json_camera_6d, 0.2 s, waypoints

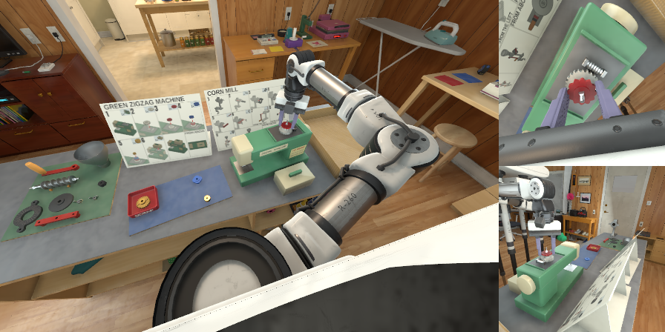R 153 -173 678, 0 60 80, 93 29 -22, 41. Base. Camera 672, 0 -60 -80
{"arm": {"position": [0.153, -0.173, 0.678], "rotation": [0.364, -0.746, 0.557, 0.931, 0.294, -0.215], "gripper": 0.041}, "base": [0.000, 0.000, 0.000]}

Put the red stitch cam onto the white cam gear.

{"arm": {"position": [0.153, -0.169, 0.683], "rotation": [0.370, -0.741, 0.561, 0.929, 0.300, -0.217], "gripper": 0.056}, "base": [0.000, 0.000, 0.000]}
